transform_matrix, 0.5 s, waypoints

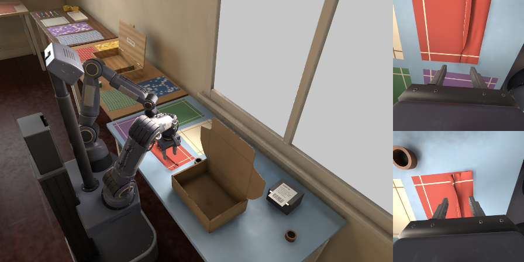R 366 -120 46, 1 0 -100, -100 -3 -1, 50. L 371 64 47, 0 0 -100, -100 -3 0, 57. Base. Camera -163 -1043 1070, 47 62 -63, 81 -58 3
right matrix: 0.034 -0.999 0.008 0.366 -0.999 -0.034 -0.001 -0.120 0.002 -0.008 -1.000 0.046; gripper: 0.050
left matrix: 0.032 -0.999 0.001 0.371 -0.999 -0.032 -0.003 0.064 0.003 -0.001 -1.000 0.047; gripper: 0.057
base: 0.000 0.000 0.000

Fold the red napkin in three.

right matrix: 0.035 -0.999 0.007 0.348 -0.999 -0.035 0.001 -0.077 -0.001 -0.007 -1.000 0.046; gripper: 0.036
left matrix: 0.032 -0.999 0.007 0.375 -0.999 -0.032 0.006 0.100 -0.005 -0.008 -1.000 0.047; gripper: 0.036
